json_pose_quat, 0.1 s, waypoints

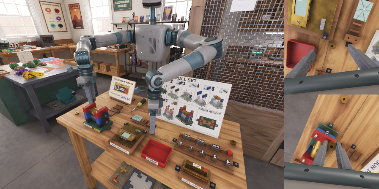R 740 -59 144, 0 0 -100, -94 -35 0, 26. L 678 326 75, 1 0 -100, -91 -40 -1, 104. Base. Camera 1173 557 538, -76 -46 -46, -51 86 -1
{"right": {"position": [0.740, -0.059, 0.144], "rotation": [0.002, -0.823, 0.569, 0.001], "gripper": 0.026}, "left": {"position": [0.678, 0.326, 0.075], "rotation": [0.002, -0.838, 0.546, -0.003], "gripper": 0.104}, "base": [0.000, 0.000, 0.000]}

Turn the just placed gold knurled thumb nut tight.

{"right": {"rotation": [0.001, -0.550, 0.835, 0.000], "gripper": 0.000}, "left": {"rotation": [-0.003, -0.836, 0.549, -0.007]}, "base": [0.000, 0.000, 0.001]}
